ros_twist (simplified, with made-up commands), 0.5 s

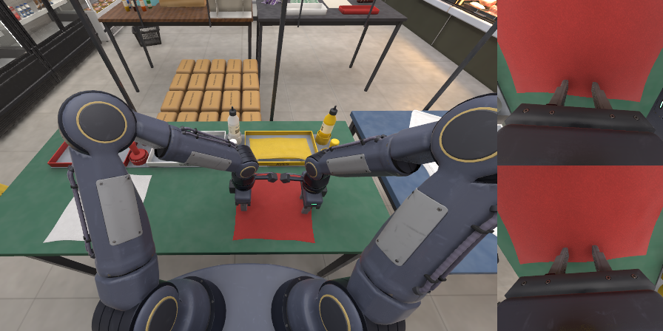R 372 -195 13, 0 0 -100, 100 -5 0, 45. L 382 14 13, 0 0 -100, -100 5 0, 45. Base. Head 0 52. Camera 47 0 648, 61 0 -79, 0 -100 0

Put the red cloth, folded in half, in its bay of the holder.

right_twist: {linear: {x: 0.000, y: -0.003, z: -0.001}, angular: {x: 0.00, y: 0.00, z: 0.00}}
right_gripper: {position: 0.033}
left_twist: {linear: {x: 0.000, y: 0.004, z: 0.000}, angular: {x: 0.00, y: 0.00, z: 0.00}}
left_gripper: {position: 0.037}
cmd_vel: {linear: {x: 0.000, y: 0.000}, angular: {z: 0.000}}
head: {pan: 0.00, tilt: 0.00}
